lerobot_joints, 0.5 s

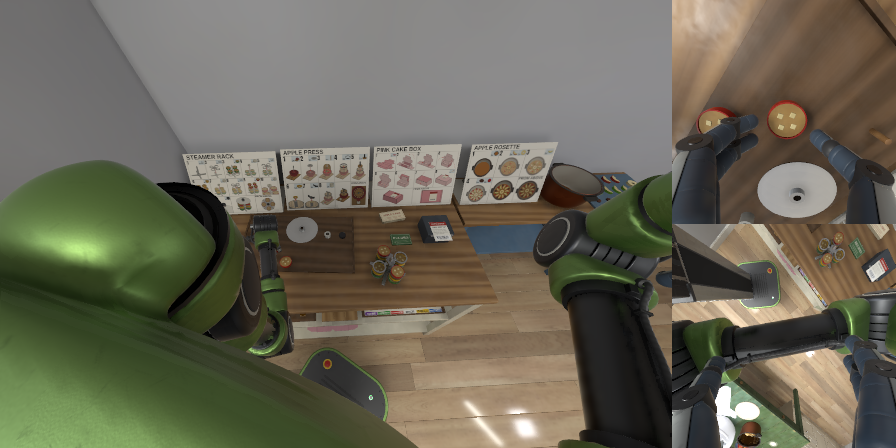R joints -4 76 129 -3 115 2, 274 -202 1500, 0 0 -100, 100 0 0, 126, tips 0 -75 146, 12 74 147, -12 74 147. L joints 46 -3 101 -13 -61 -158, 366 544 862, 0 -1 -100, 42 91 -1, 56, tips 0 37 145, 12 -36 147, -12 -36 147. Torso joints 709. Base. Head 33 54. Camera 95 41 1706, 49 32 -81, 54 -84 0
{"right_j1.pos": -3.9, "right_j2.pos": 76.1, "right_j3.pos": 129.1, "right_j4.pos": -2.8, "right_j5.pos": 114.9, "right_j6.pos": 1.8, "right_grip.pos": 100, "right_thumb_x.pos": 0.0, "right_thumb_y.pos": -74.8, "right_thumb_z.pos": 145.6, "right_index_x.pos": 11.5, "right_index_y.pos": 73.6, "right_index_z.pos": 146.7, "right_middle_x.pos": -11.5, "right_middle_y.pos": 73.6, "right_middle_z.pos": 146.7, "left_j1.pos": 46.0, "left_j2.pos": -2.8, "left_j3.pos": 101.0, "left_j4.pos": -13.2, "left_j5.pos": -60.8, "left_j6.pos": -158.1, "left_grip.pos": 44, "left_thumb_x.pos": 0.0, "left_thumb_y.pos": 37.2, "left_thumb_z.pos": 145.4, "left_index_x.pos": 11.5, "left_index_y.pos": -35.7, "left_index_z.pos": 146.8, "left_middle_x.pos": -11.5, "left_middle_y.pos": -35.7, "left_middle_z.pos": 146.7, "t1.pos": 709.4, "forward.pos": 0.0, "left.pos": 0.0, "turn_left.pos": 0.0, "pan.pos": 33.0, "tilt.pos": 54.0}

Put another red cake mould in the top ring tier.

{"right_j1.pos": -3.9, "right_j2.pos": 76.1, "right_j3.pos": 129.1, "right_j4.pos": -2.8, "right_j5.pos": 114.8, "right_j6.pos": 1.9, "right_grip.pos": 100, "right_thumb_x.pos": 0.0, "right_thumb_y.pos": -74.8, "right_thumb_z.pos": 145.6, "right_index_x.pos": 11.5, "right_index_y.pos": 73.6, "right_index_z.pos": 146.8, "right_middle_x.pos": -11.5, "right_middle_y.pos": 73.6, "right_middle_z.pos": 146.8, "left_j1.pos": 46.4, "left_j2.pos": -2.4, "left_j3.pos": 100.5, "left_j4.pos": -13.9, "left_j5.pos": -60.6, "left_j6.pos": -157.7, "left_grip.pos": 45, "left_thumb_x.pos": 0.0, "left_thumb_y.pos": 36.6, "left_thumb_z.pos": 145.5, "left_index_x.pos": 11.5, "left_index_y.pos": -36.4, "left_index_z.pos": 146.9, "left_middle_x.pos": -11.5, "left_middle_y.pos": -35.3, "left_middle_z.pos": 146.8, "t1.pos": 709.4, "forward.pos": 0.0, "left.pos": 0.0, "turn_left.pos": 0.0, "pan.pos": 33.0, "tilt.pos": 54.0}
